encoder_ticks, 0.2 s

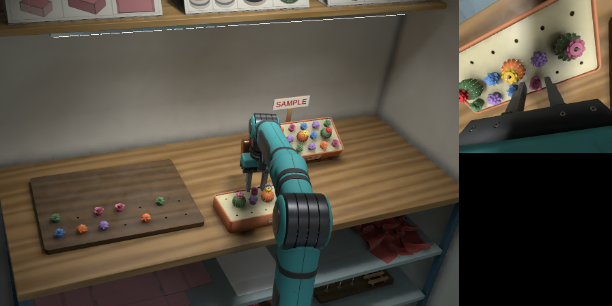R joints 8 7 97 0 76 -9, 714 -93 75, 0 0 -100, -1 100 0, 37. Base. Camera -756 440 1190, 81 -24 -54, -22 -97 10
2140,2123,3151,2049,2918,1951,37,0,0,2048

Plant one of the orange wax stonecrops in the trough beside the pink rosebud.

2131,2114,3102,2049,2976,1961,43,0,0,2048
